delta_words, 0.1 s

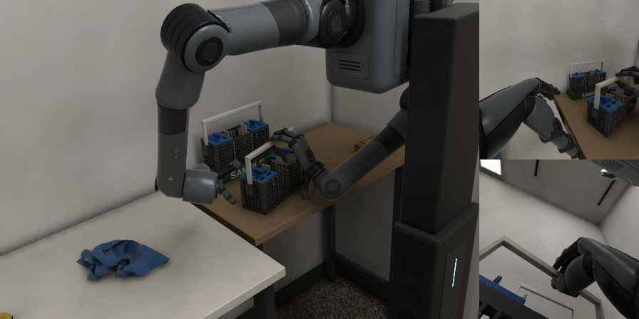R 53 555 1283, -79 -7 60, 7 -100 -2, 14, tips 16 31 123, 25 62 126, 6 63 125, -14 43 57. L -113 563 1046, 32 76 56, 58 31 -76, 96, tips 17 13 122, 29 -106 123, 6 -107 125, -18 -107 121. Camera 741, -4 42 91, 100 10 0

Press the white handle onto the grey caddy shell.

R right 0 open 25t501485500i501515499m500514500r500497507 L right 0t500500500i500500500m500500500
